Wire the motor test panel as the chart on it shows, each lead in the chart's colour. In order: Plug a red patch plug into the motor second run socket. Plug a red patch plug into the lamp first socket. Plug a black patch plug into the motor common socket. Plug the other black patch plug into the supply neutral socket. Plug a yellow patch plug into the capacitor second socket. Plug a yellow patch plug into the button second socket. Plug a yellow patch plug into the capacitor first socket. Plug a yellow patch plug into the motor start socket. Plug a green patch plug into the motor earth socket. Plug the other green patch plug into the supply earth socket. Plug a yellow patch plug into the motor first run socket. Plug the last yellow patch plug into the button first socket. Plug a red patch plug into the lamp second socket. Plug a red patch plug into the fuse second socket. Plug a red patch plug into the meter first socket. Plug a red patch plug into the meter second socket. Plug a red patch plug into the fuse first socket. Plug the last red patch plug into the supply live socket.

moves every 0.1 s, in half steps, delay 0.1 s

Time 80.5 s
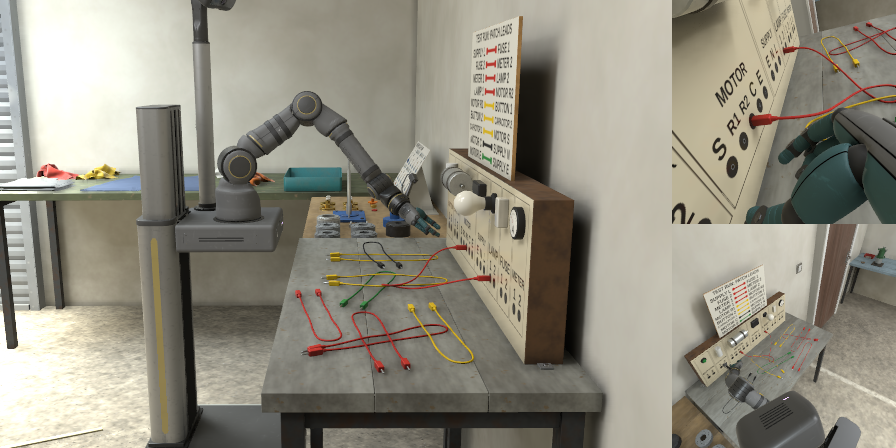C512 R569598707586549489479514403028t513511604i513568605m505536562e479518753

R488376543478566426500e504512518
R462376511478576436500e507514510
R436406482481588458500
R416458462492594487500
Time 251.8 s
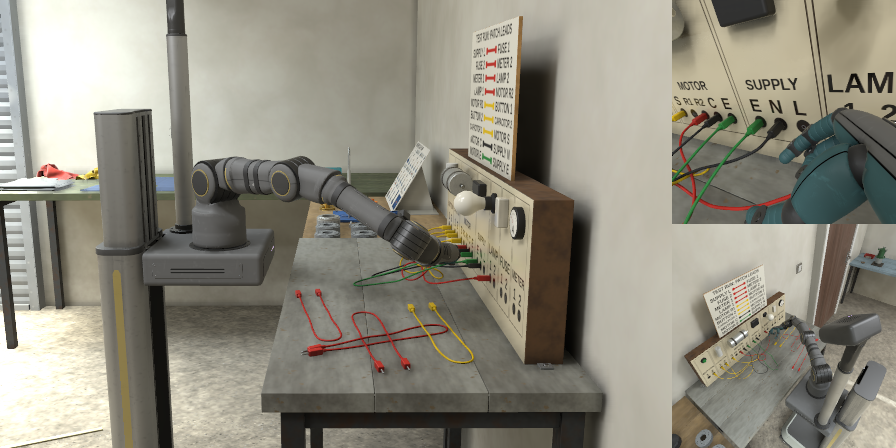C512 R555597615487554583599500515029t513511604i512568605m505536562e476550615

R500500497 B501462500
B501454500
B501456500
B500468500
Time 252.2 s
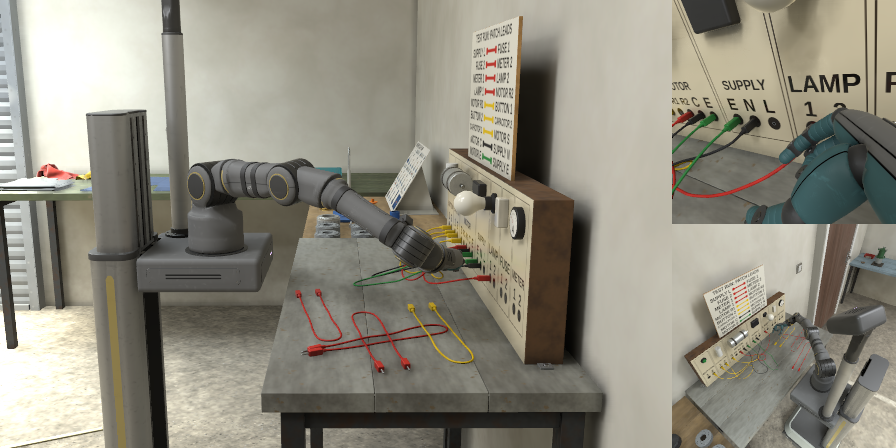C512 R555597598487553584599500515029t513511604i512568605m505536562e476550599

hold
R500498507500500500500
hold
hold
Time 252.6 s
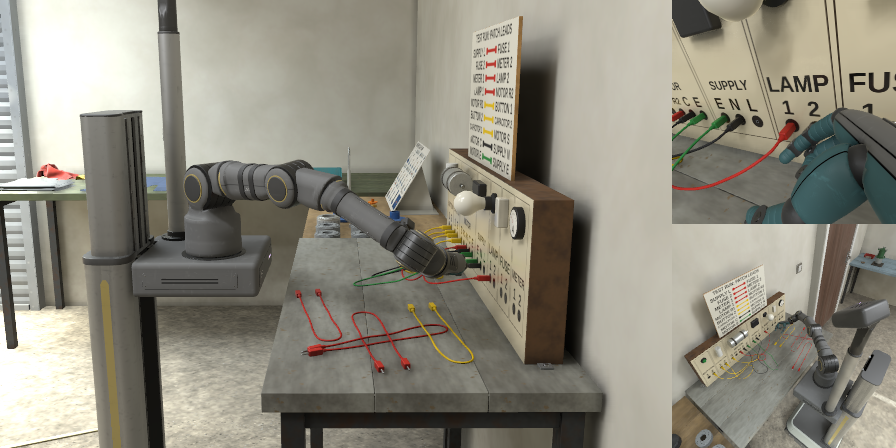C512 R555597595487553584599500515029t513511604i512568605m505536562e476550596

hold
hold
hold
R499480502
R499470502
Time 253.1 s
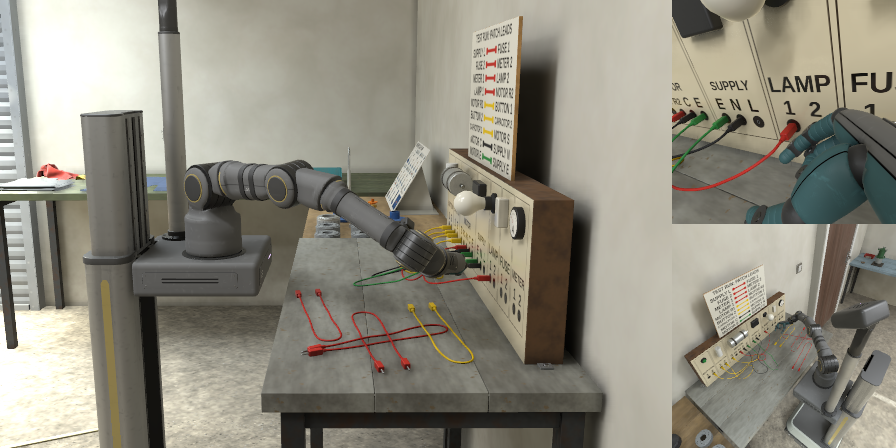C512 R555597595487553584599500515029t513511604i512568605m505536562e476550596

R497496508
R496538515500502500500
R494582521
R495602524
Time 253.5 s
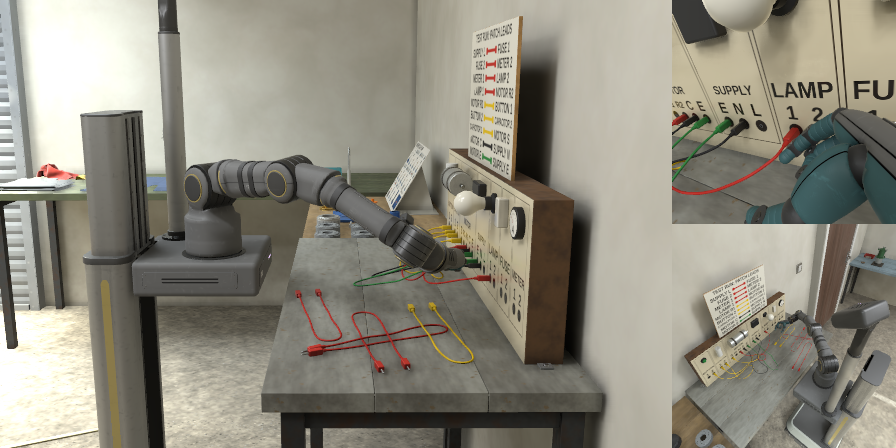C512 R554597596488553584599500514029t513511604i512568605m505536562e476548596

R496600522500502500500
R497584518
R499556512
hold
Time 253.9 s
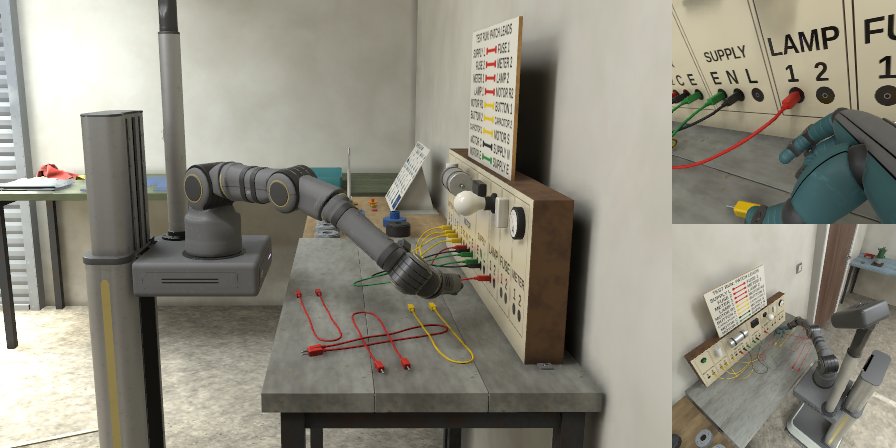C512 R554611599488553584599500514029t513511604i512568605m505536562e477555596

R499512504
hold
hold
hold
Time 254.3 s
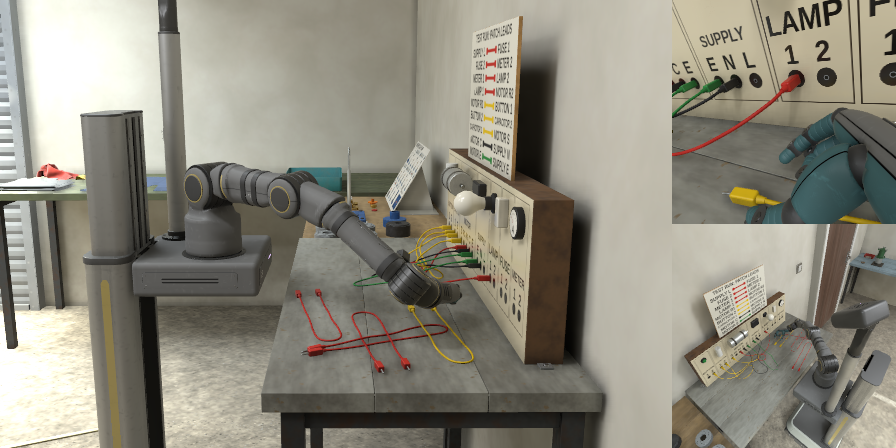C512 R553614600489553584599500513029t513511604i512568605m505536562e477556596

R500502513t500503500i501497500
R498508526t500508500i501491500
R496516542500498500500t500503500i501497500
R494526548t501513498i501487498m500500499
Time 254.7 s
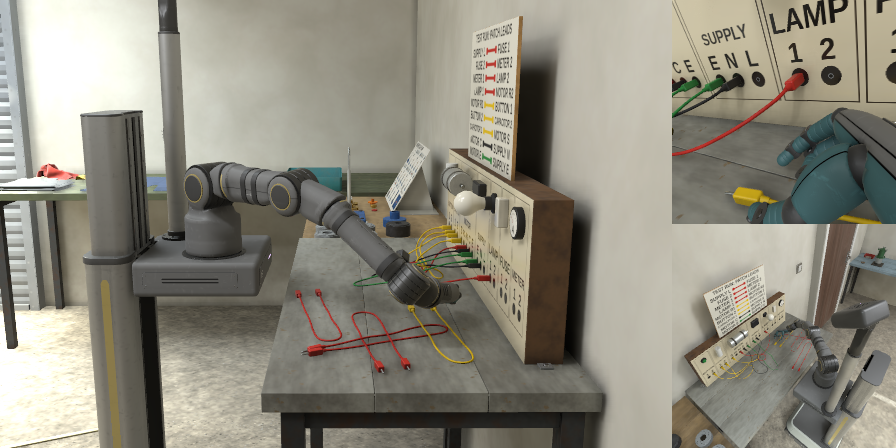C512 R553615602488553584599500514021t513516604i513563605m505536562e478554597

R494534541t500502500i500497500m500500501
R494538531500498500500t499502501i499497501m500500501
R497530518t500503500i500497500m500501500
Rt501518495i502482495m500500498
